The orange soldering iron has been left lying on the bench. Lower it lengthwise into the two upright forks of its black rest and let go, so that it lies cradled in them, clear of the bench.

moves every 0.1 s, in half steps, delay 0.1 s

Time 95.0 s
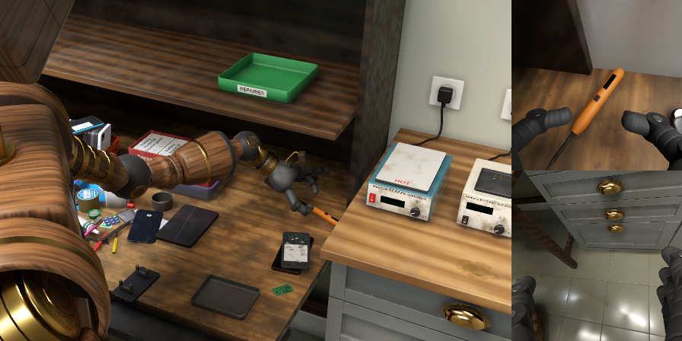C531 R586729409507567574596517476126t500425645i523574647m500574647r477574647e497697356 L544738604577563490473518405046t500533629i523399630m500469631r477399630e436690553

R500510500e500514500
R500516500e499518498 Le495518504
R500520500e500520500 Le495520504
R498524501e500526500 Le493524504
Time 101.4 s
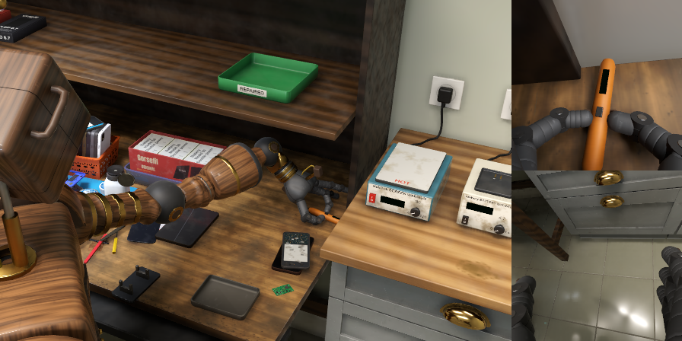C531 R586774409507567574596517476126t500425645i523574647m500574647r477574647e497742356 L553750604568568473449517415012t500518629i523404635m500489630r477404635e453710559

L494454500499502498500t500496498i500507505m500506498r500507505
L472444497500508494500m500506497
R500498500 L448444494502514491500t500495498i500505503m500507496r500505503
R501500504 L426458494502522491500t500494497m500509495
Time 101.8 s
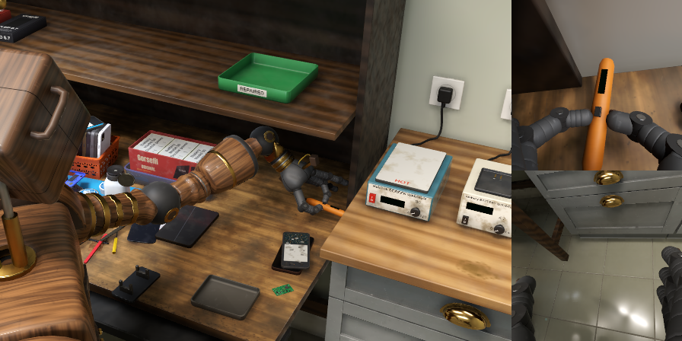C531 R586774408507567574596517476126t500425645i523574647m500574647r477574647e497742356 L548739603569565470446520418012t500518629i523412640m500488631r477412640e447714562

L409470494500528494500i500503502m500510494r500503502
L400480492500530494500t500493496i500503502m500512493r500503502
L399486489498530492500t500492495m500513492
R500498500 L400490482496530493500t500491495i500501500r500501500
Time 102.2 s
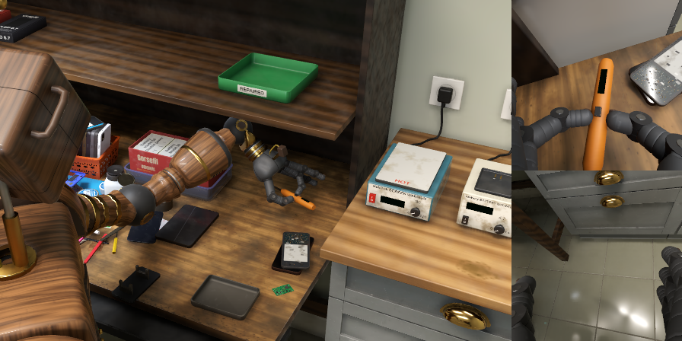C531 R586774409506567574596517476126t500425645i523574647m500574647r477574647e497742357 L530734602566563458433523430012t500518629i523415642m500489631r477415642e435717567

R500498500 L402492475496530495500t500490495m500515492
R499498498 L406494462499528496500
L413494449499524496500i500503501r500503501
L422498437500524500500
